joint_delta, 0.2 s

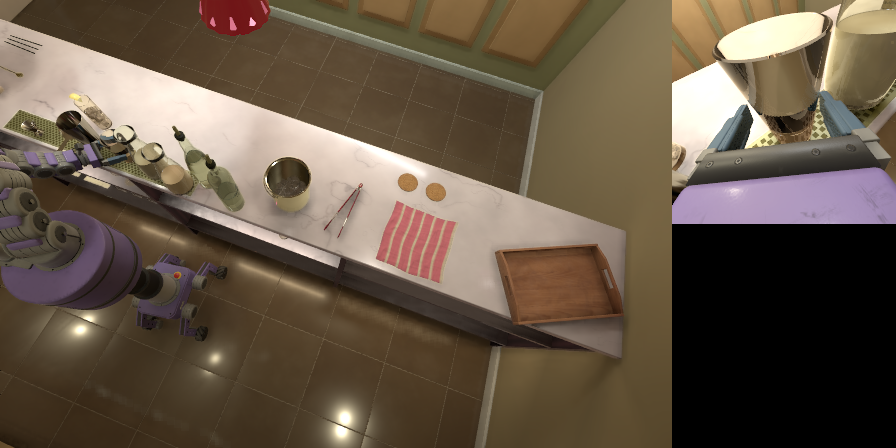R joints -25 22 -29 28 -55 17 -4, 521 81 73, 69 -66 -30, -69 -72 -1, 94. Torso joints 327. Base. Camera -87 -975 1339, 34 2 -94, 20 -98 5

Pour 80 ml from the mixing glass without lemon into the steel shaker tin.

R527502497499472501514500 B500500500
